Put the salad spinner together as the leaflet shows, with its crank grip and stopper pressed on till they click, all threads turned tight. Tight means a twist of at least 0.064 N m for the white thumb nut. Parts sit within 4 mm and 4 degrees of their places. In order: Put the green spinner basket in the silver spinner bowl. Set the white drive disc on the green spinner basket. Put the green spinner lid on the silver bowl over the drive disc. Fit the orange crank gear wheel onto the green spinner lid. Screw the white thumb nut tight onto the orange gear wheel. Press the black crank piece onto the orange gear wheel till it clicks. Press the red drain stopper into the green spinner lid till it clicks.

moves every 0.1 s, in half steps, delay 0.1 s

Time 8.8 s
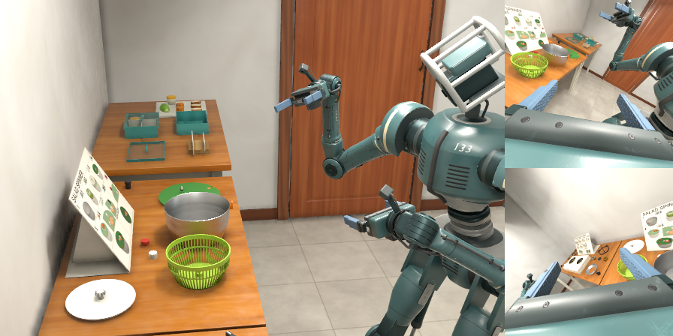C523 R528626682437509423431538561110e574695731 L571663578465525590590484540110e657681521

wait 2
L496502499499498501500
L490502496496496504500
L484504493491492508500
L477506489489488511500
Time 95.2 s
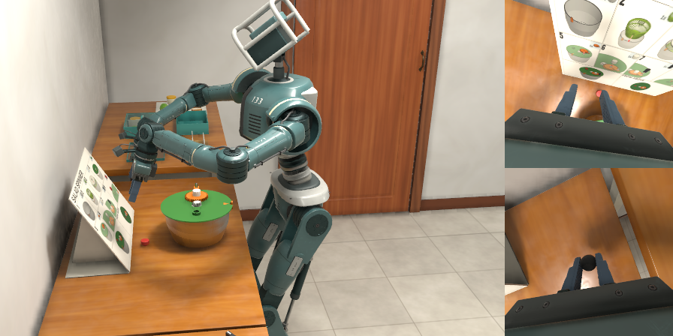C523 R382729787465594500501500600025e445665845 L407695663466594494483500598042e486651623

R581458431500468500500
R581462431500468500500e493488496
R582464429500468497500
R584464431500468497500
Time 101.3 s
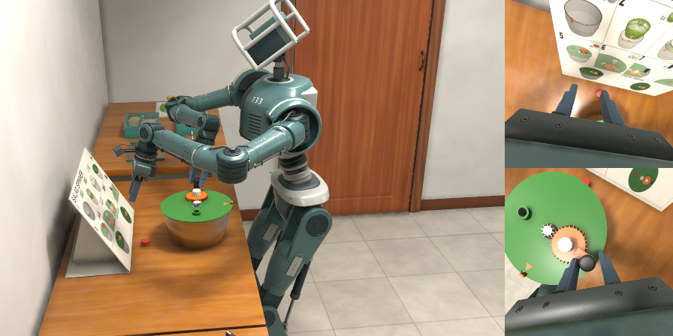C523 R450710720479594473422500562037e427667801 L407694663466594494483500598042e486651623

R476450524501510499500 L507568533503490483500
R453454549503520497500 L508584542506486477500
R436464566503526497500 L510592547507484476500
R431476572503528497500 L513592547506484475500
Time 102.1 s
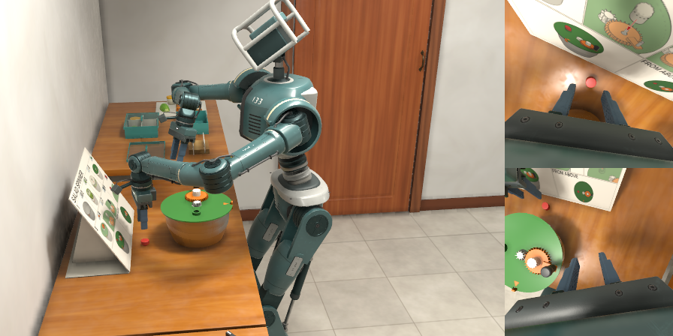C523 R431696741476595481441501581037e430657824 L410727678496600499465500594048e474665637

R482496521 L503528506501498499500
R493498507500502500500
L499500499
hold
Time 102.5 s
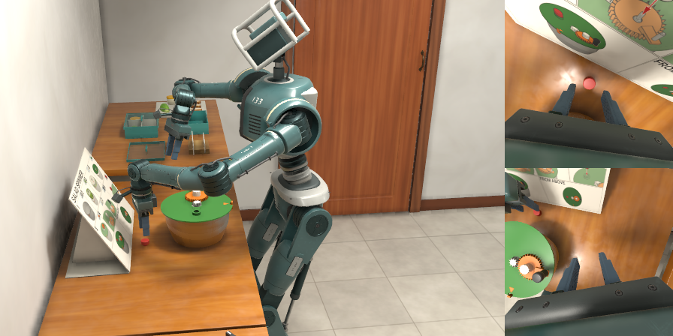C523 R426694746475595483446500584037e432655829 L411734680500600500463500593048e473669640

hold
hold
R501502499
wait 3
L501520499
L500542497501500499500
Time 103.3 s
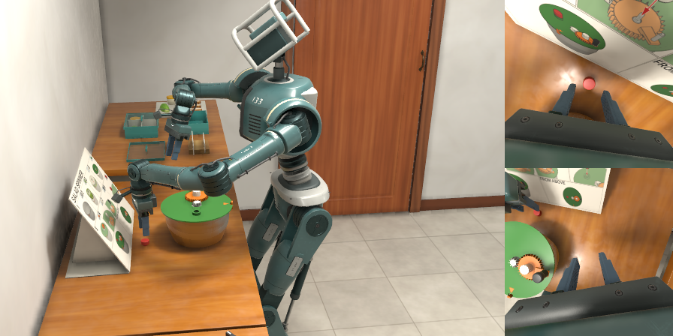C523 R426695746475595483446500584037e432656829 L411734680499600500463500593048e473669640

L501554499
L500548500
L500528500
hold
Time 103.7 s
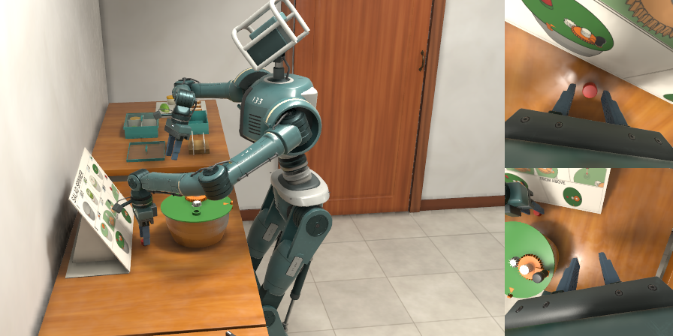C523 R426695746475595483446500584037e432656829 L411743680500600501463499593048e473673642

hold
L500500500499500499460
L500500500499500499460
L500500500500500500460
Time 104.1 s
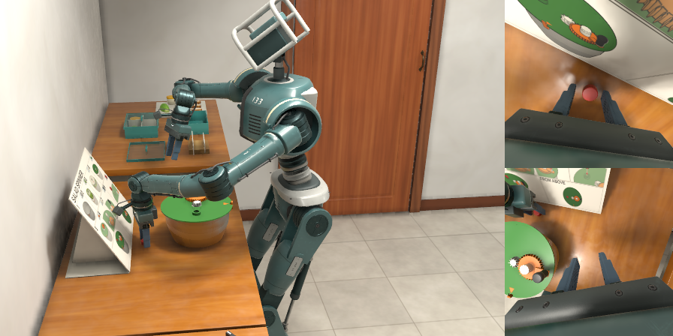C523 R426695746475595483446500584037e432656829 L411745680500600500463500593043e473673642

L500500500500500500466
hold
hold
hold
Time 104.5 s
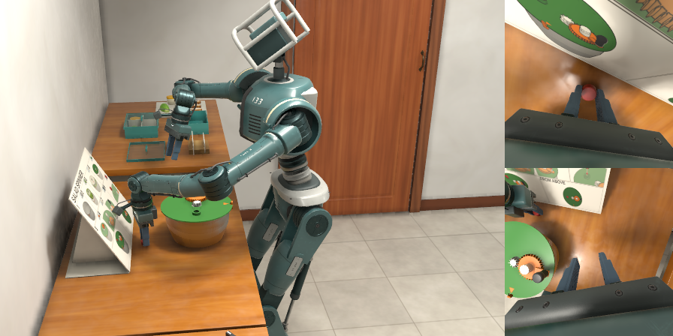C523 R426695746475595483446500584037e432656829 L411745680501600500463500593026e473673643

hold
L500478500
L500452500500502500500
L499424499501504501500
L501408499500508500500
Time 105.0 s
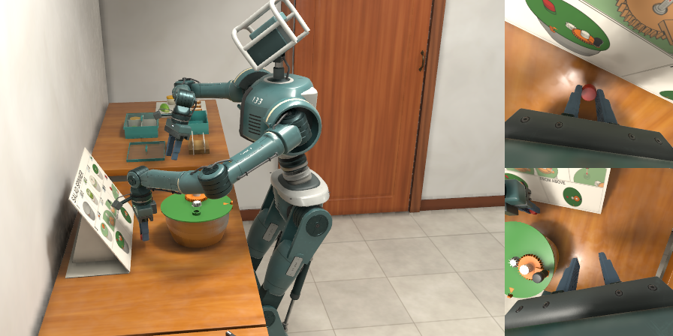C523 R426695746475595483446500584037e432656829 L411738680500600500464500593026e473671641

L504398499500510500500
L508398497500510500500
L520404497501510499500
L537414494500510497500
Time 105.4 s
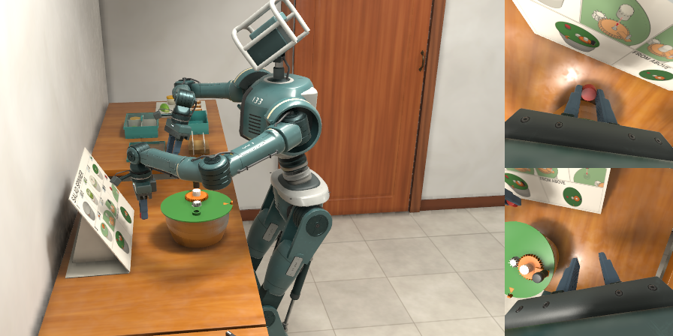C523 R426695746475595483446500584037e432656829 L412717679500600500470500595026e473662637

L564442496500510497500
L591468497500510500500
L603484499500510500500
L605488500501510499500e555490453
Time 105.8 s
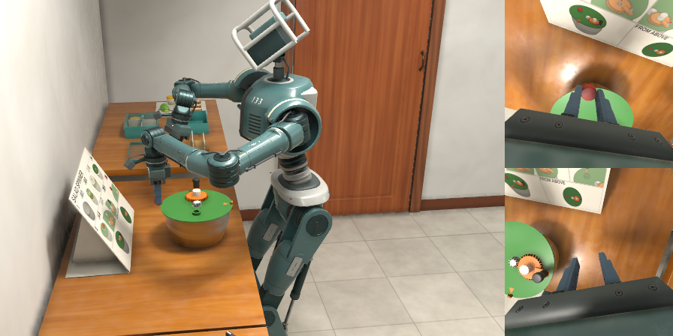C523 R426695746475595483446500584037e432656829 L424706679500600500477500597026e480657629

L606490502500510497500
L606492502500510497500
L603494502501508499500
L596500503501508499500
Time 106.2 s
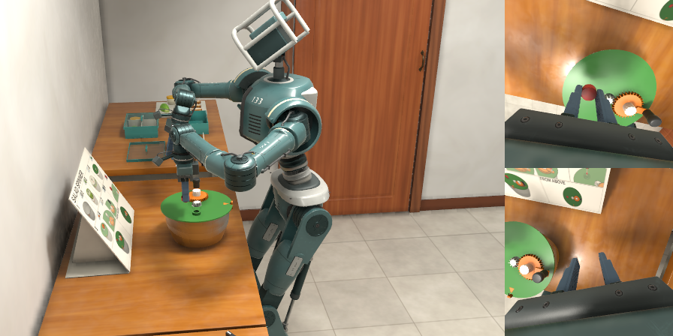C523 R426695746475595483446500584037e432656829 L449703678500600500485500599026e491655619

L571514503
L541526501
L518522501501502499500
hold
